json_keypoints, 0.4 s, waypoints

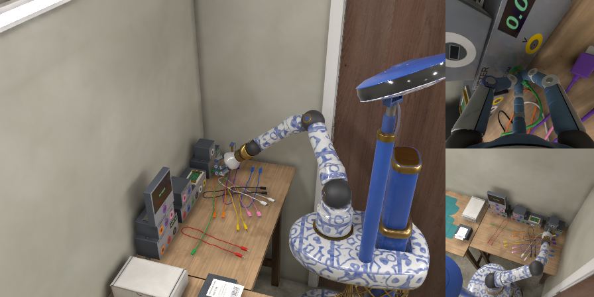R 625 -352 874, 77 -8 -64, -63 8 -77, 0, tips 0 -2 141, 9 3 146, -12 4 145. Base. Camera 140 1453 2189, 20 -82 -54, -98 -21 -4
{"arm": {"points": [532.9, -342.9, 950.7, 631.4, -353.1, 882.2, 618.8, -351.6, 866.7], "thumb": [0.0, -1.7, 141.3], "index": [9.2, 3.4, 145.6], "middle": [-11.6, 4.5, 145.4]}, "base": [0.0, 0.0, 0.000]}

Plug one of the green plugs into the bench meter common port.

{"arm": {"points": [534.0, -342.2, 948.4, 637.7, -353.0, 886.3, 615.0, -350.2, 858.4], "thumb": [0.0, 6.3, 136.7], "index": [-11.4, -6.2, 130.6], "middle": [8.9, -5.6, 130.9]}, "base": [0.3, 0.0, 0.000]}
